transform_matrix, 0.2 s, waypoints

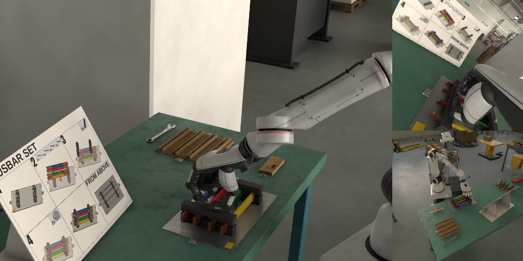R 423 349 920, 6 2 -100, 96 27 7, 0, tips 24 52 154, 26 80 156, 9 62 105, -14 57 94, -30 56 84. Base. Camera -545 1387 1772, 64 -65 -41, -70 -72 4
matrix: -0.267 0.962 0.063 0.423 0.964 0.267 0.019 0.349 0.002 0.066 -0.998 0.920; gripper: 0.000; thumb: 0.024 0.052 0.154; index: 0.026 0.080 0.156; middle: 0.009 0.062 0.105; ring: -0.014 0.057 0.094; little: -0.030 0.056 0.084
base: 0.000 0.000 0.000

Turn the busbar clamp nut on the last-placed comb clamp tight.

matrix: -0.263 0.963 0.063 0.424 0.965 0.263 0.019 0.350 0.002 0.065 -0.998 0.920; thumb: 0.024 0.051 0.154; index: 0.027 0.077 0.157; ring: -0.014 0.057 0.093; little: -0.030 0.055 0.084
